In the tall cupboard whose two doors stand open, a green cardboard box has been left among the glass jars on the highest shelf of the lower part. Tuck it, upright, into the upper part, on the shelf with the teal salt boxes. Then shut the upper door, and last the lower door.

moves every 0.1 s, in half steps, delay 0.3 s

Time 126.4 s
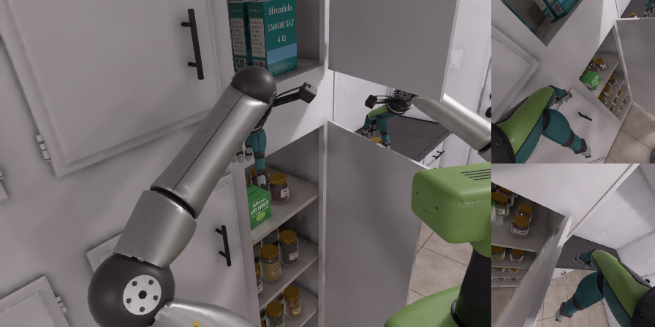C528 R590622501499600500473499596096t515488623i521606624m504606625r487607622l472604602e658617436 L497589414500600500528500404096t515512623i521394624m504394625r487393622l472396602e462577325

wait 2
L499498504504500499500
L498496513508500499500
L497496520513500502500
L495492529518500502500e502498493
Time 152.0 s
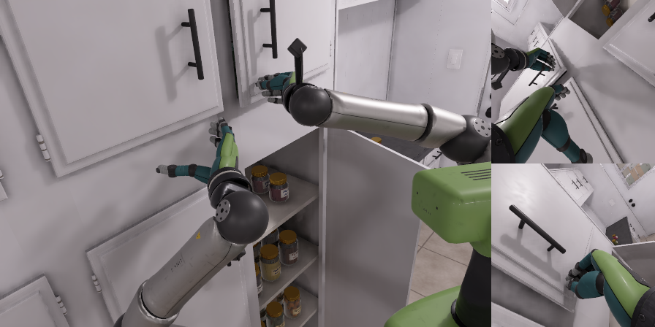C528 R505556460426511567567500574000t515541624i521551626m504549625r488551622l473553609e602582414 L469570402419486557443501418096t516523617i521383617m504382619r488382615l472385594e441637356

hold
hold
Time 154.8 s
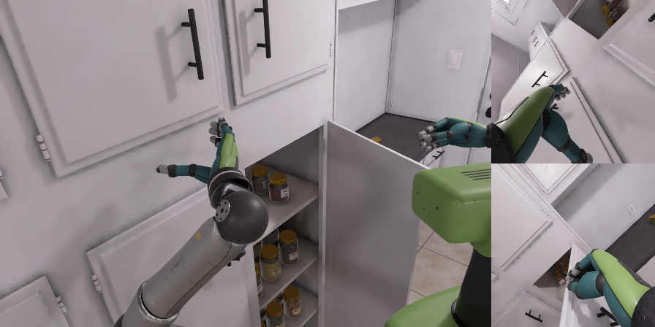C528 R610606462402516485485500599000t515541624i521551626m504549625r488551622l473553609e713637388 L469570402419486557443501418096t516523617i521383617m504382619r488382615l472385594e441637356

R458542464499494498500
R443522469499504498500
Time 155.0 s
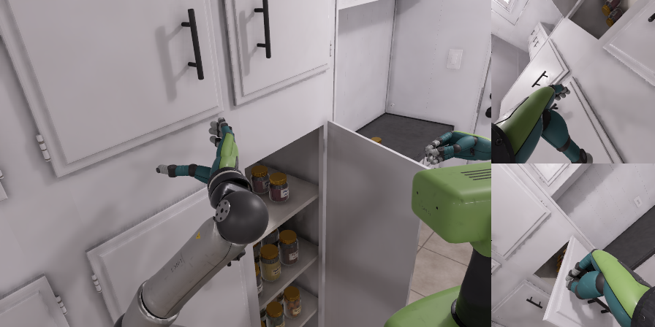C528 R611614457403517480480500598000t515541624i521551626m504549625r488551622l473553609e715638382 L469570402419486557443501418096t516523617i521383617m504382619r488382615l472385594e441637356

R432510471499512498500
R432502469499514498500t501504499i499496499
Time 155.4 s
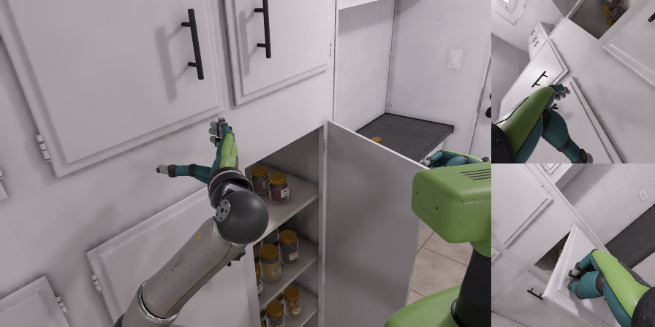C528 R600621450403517482482500598000t515541624i521551626m504549625r488551622l473553609e714638383 L469570402419486557443501418096t516523617i521383617m504382619r488382615l472385594e441637356

R444498479500516500500t501503500i500497499
R431498480500520500500t501503500e465486570
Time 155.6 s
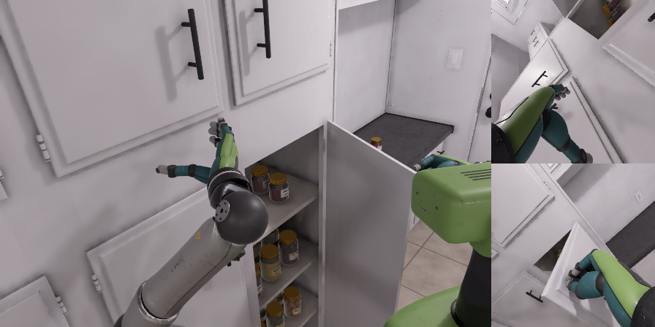C528 R592621447402518487487500599000t515541624i521551626m504549625r488551622l473553609e713638387 L469570402419486557443501418096t516523617i521383617m504382619r488382615l472385594e441637356

R421498481501524502500t501503499
R409496483501526502500t501506497i499495498m500499499
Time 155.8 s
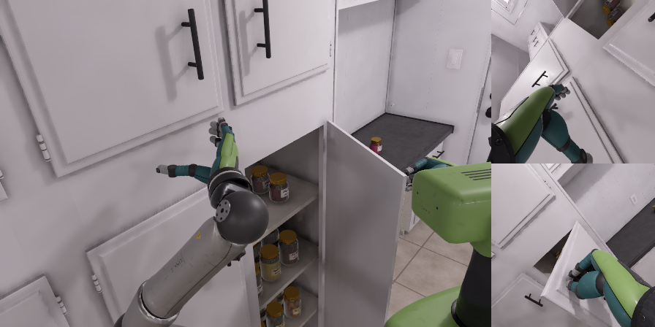C528 R586621444402518492492500600000t515541624i521551626m504549625r488551622l473553609e711638392 L469570402419486557443501418096t516523617i521383617m504382619r488382615l472385594e441637356

R398498487501528502500t501502499i500497499m500500499
R391498492501530502500t501503499e347470643
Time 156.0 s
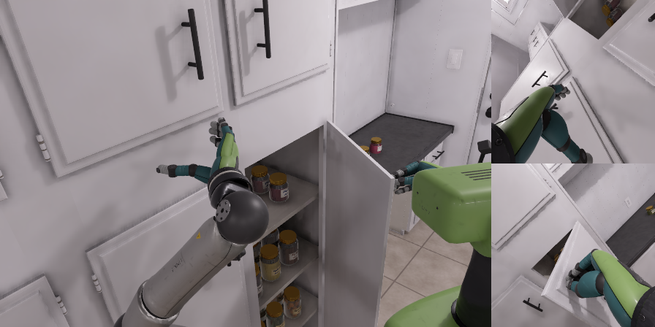C528 R578621442402518501501500600000t515541624i521551626m504549625r488551622l473553609e705636402 L469570402419486557443501418096t516523617i521383617m504382619r488382615l472385594e441637356

R387498497500530500500t501509497i499494497m500498499e319476631
R388498506500530500500t501503499i499497499m500499500e299504609
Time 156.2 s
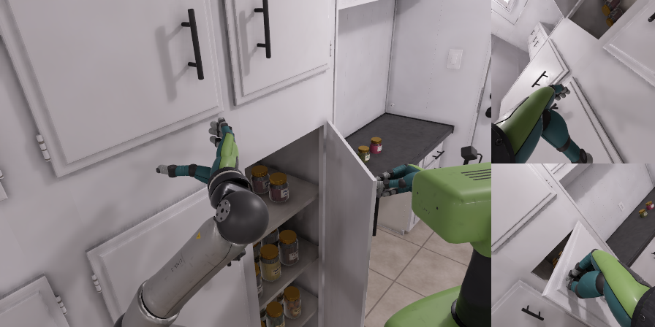C528 R567620441402518510510500599000t515541624i521551626m504549625r488551622l473553609e693634417 L469570402419486557443501418096t516523617i521383617m504382619r488382615l472385594e441637356

R388502514498532501500t501509497i499494498m500498500e295528581
R388504520498532501500t503522490i499486494m501494497e309516548
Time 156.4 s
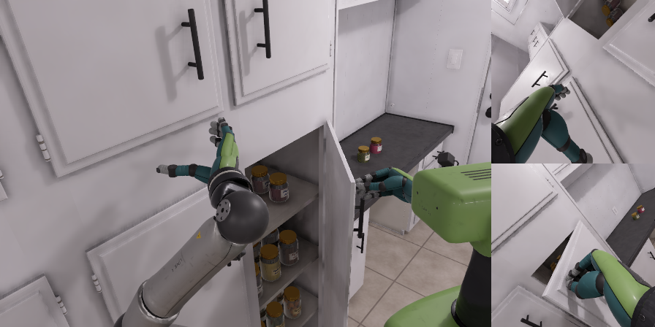C528 R555620441404517521521499598000t515542624i521551626m504550624r488551622l473553609e674631431 L469570402419486557443501418096t516523617i521383617m504382619r488382615l472385594e441637356

R388502527497530499500t506534481i498479490m501491495e330494522
R395502533499530498500t506534480i498479489e353482505
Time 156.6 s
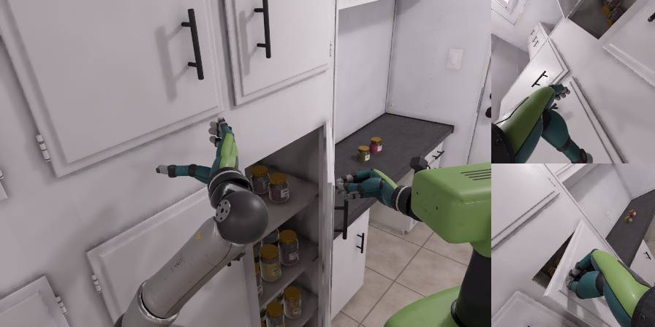C528 R544620442407517531532500595000t514542624i521551626m504549625r488551622l473553609e653634440 L469570402419486557443501418096t516523617i521383617m504382619r488382615l472385594e441637356

R403502538499528498500m500491495e372482492
R414502539500526500500t506530482e394486487
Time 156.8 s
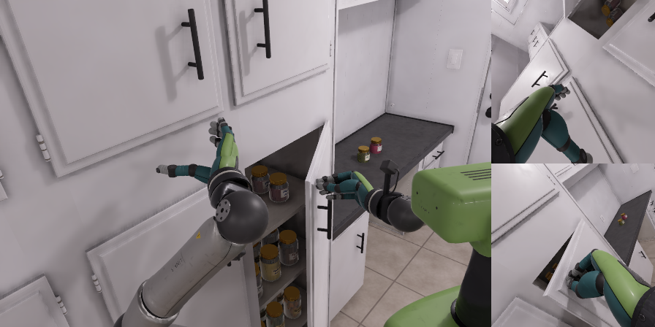C528 R532620445410517541542500591000t514545623i522550625m505549625r488551622l473553609e635633443 L469570402419486557443501418096t516523617i521383617m504382619r488382615l472385594e441637356

R430502535500522500500t506526485i498481491m501492496e414488484
R446502532499518498500t505518490i499486494m502495497
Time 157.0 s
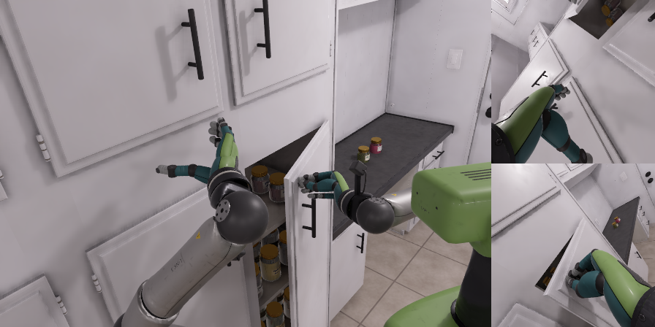C528 R522620449415517550551500586000t513547622i521550625m504549625r488551622l473553609e621631442 L469570402419486557443501418096t516523617i521383617m504382619r488382615l472385594e441637356

R456502530499514498500t503510494i500491496m502497498
R462502526500512500500t501501498i500496498m500499499
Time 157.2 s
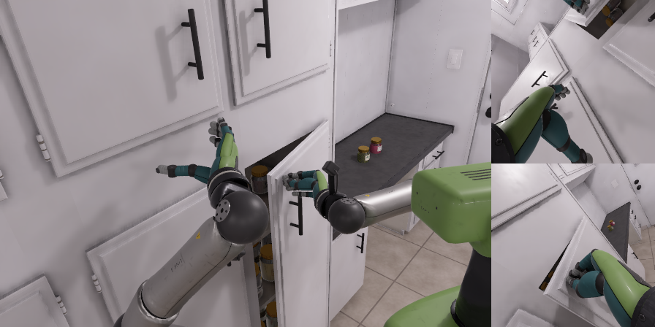C528 R514620453420517557558500581000t513548621i521550625m502549624r488551622l473553609e611630440 L469570402419486557443501418096t516523617i521383617m504382619r488382615l472385594e441637356

R469502521500510500500t500495501i499500500m500501501e466488487
R474502518500508500500e474476488
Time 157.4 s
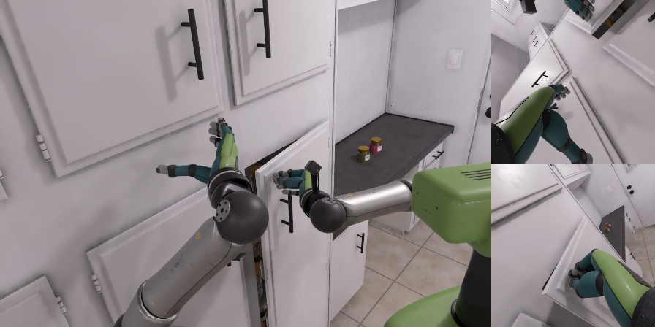C528 R509620457423517562562500578000t514547621i523550625m503549624r488551622l473553609e605630438 L469570402419486557443501418096t516523617i521383617m504382619r488382615l472385594e441637356

R478500516500508500500e479474488
R487500511t500499500e484484491
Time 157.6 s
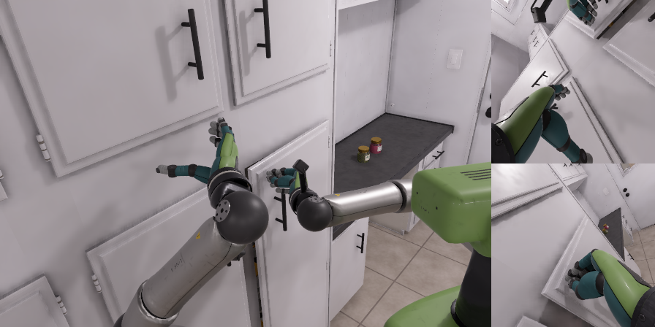C528 R505620459426517565566500576000t514545621i523551625m503549624r488551622l473553609e601629437 L469570402419486557443501418096t516523617i521383617m504382619r488382615l472385594e441637356

hold
R498500501
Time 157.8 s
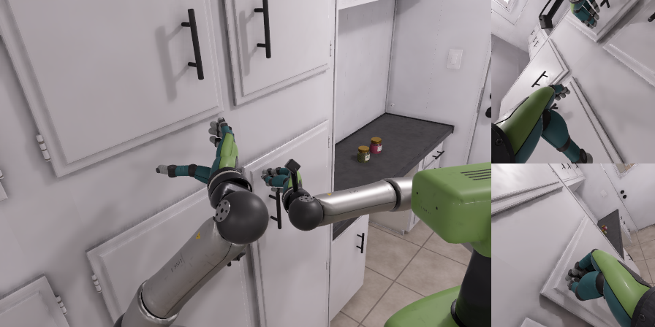C528 R503620461428517567568500574000t514543622i522551626m503550625r488551622l473553609e599626435 L469570402419486557443501418096t516523617i521383617m504382619r488382615l472385594e441637356

hold
R500500500
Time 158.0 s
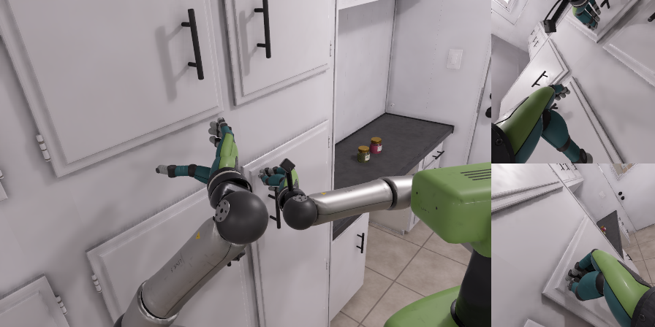C528 R502620461428517567568500573000t514542622i522551626m503550625r488551622l473553609e598625435 L469570402419486557443501418096t516523617i521383617m504382619r488382615l472385594e441637356

Ri500499500e496518501
R500500500t501501500m501499499e491548503
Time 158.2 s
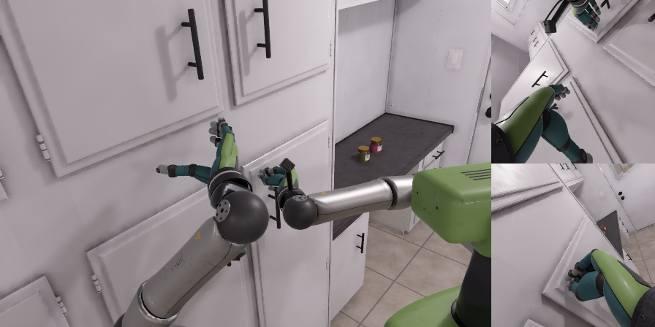C528 R502620461428517567568500573000t514542622i522551626m503550625r488551622l473553609e598625435 L469570402419486557443501418096t516523617i521383617m504382619r488382615l472385594e441637356

Re484570502
Ri499498499e480580497
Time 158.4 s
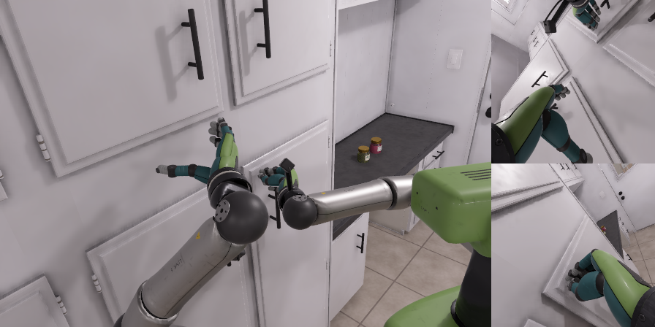C528 R502620461428517567568500573000t514542622i522551626m503550625r488551622l473553609e598627435 L469570402419486557443501418096t516523617i521383617m504382619r488382615l472385594e441637356

R501502502e478580491
Re476576485
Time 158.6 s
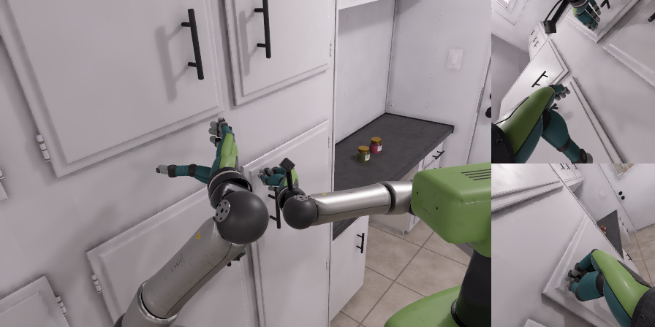C528 R502620461428518567568500573000t514542622i522551626m504550625r488551622l473553609e596634435 L469570402419486557443501418096t516523617i521383617m504382619r488382615l472385594e441637356

Re474576480
R500500500e472572474
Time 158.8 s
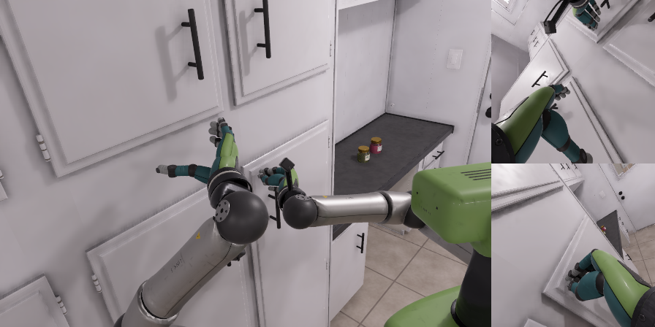C528 R502620461428518567568500573000t514542622i522551626m504550625r488551622l473553609e594642435 L469570402419486557443501418096t516523617i521383617m504382619r488382615l472385594e441637356

R511500494t500493502i501506502m500507502r499508502l498507502
R523500486t500471505i503528504m499528505r498529505l496527502e512506504
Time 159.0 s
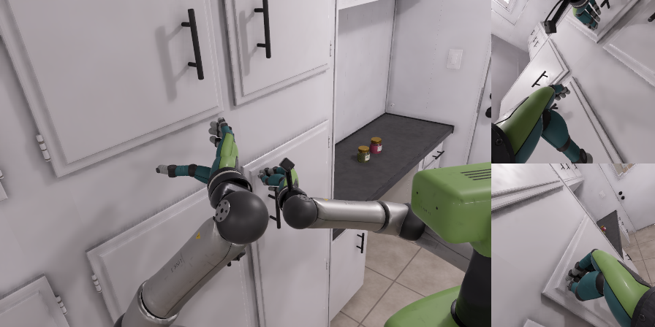C528 R502620461428518567568500573000t514542622i522551626m504550625r488551622l473553609e591650433 L469570402419486557443501418096t516523617i521383617m504382619r488382615l472385594e441637356

R541500473t500454502i501549500m499549502r499543503l497540498e533480520
R558500460t501454498m500546498r500542499l500539493e546468528
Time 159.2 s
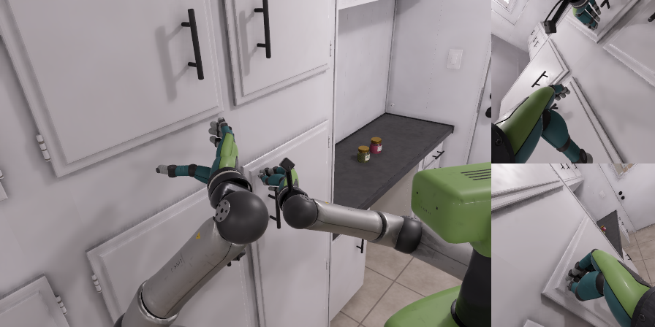C528 R503620461428518567568500573000t514542622i522552626m504551625r488552622l472554610e590656431 L469570402419486557443501418096t516523617i521383617m504382619r488382615l472385594e441637356

R563498457t501470496i497527496r502526496l503525491
R559500458i498512496m501513497r501514496l503513494e502564487
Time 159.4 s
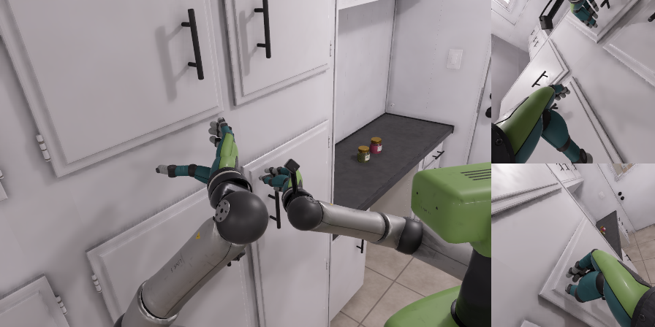C528 R507620458428517567568500573043t514518627i524576630m503576630r486577627l468577612e593654433 L469570402419486557443501418096t516523617i521383617m504382619r488382615l472385594e441637356

R551502465r501508497l502506496e471612459
R540502475e470594456
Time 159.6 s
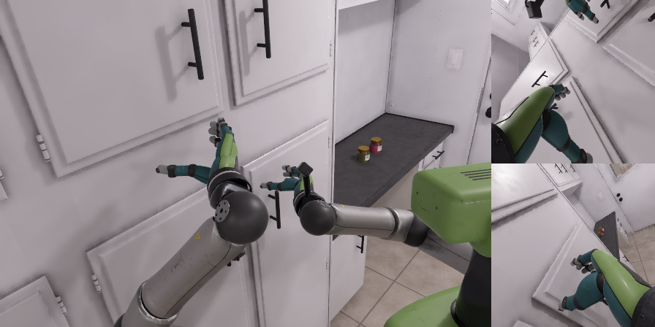C528 R514620453428517567568500573093t515492624i523599626m504602626r487599624l470598606e598652435 L469570402419486557443501418096t516523617i521383617m504382619r488382615l472385594e441637356

R526500484500502500500e479554469
R513500493
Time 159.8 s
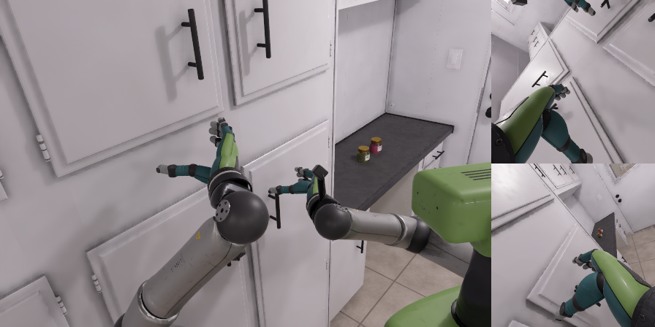C528 R520620449428517567568500574096t515488623i521601626m504606626r487605622l472602604e595664431 L469570402419486557443501418096t516523617i521383617m504382619r488382615l472385594e441637356

hold
hold
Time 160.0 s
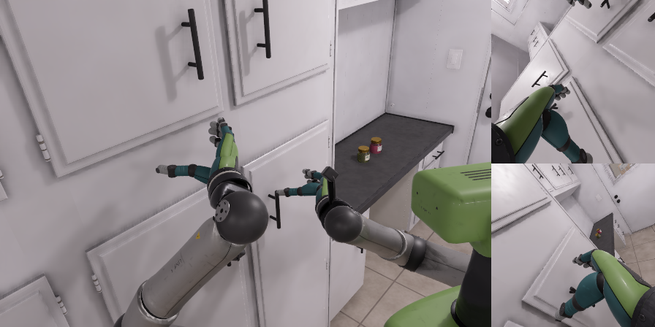C528 R523620448428518567568500573096t515487623i521601626m504606626r488607621l473601604e593671428 L469570402419486557443501418096t516523617i521383617m504382619r488382615l472385594e441637356

hold
hold
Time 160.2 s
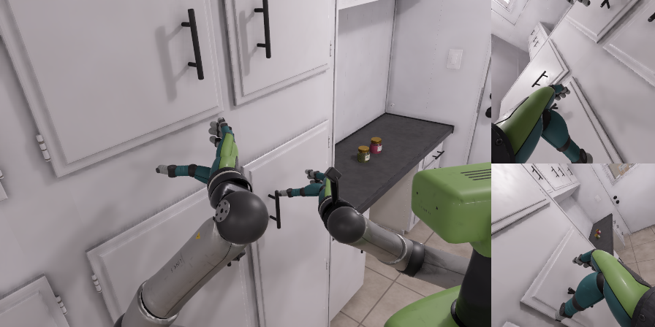C528 R524620447428517567568500573096t515487623i521601626m504606626r488607621l473601604e593671428 L469570402419486557443501418096t516523617i521383617m504382619r488382615l472385594e441637356

hold
hold
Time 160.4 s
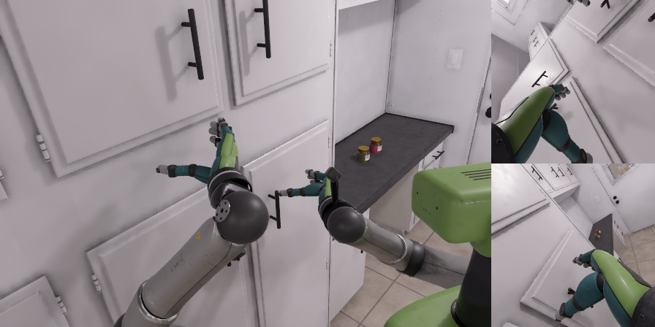C528 R524620447428517567568500573096t515487623i521601626m504606626r488607621l473601604e593671428 L469570402419486557443501418096t516523617i521383617m504382619r488382615l472385594e441637356

hold
hold
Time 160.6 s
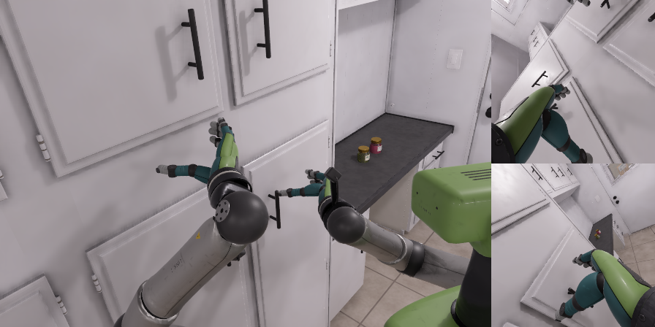C528 R524620447428517567568500573096t515487623i521601626m504606626r488607621l473601604e593671428 L469570402419486557443501418096t516523617i521383617m504382619r488382615l472385594e441637356

hold
hold
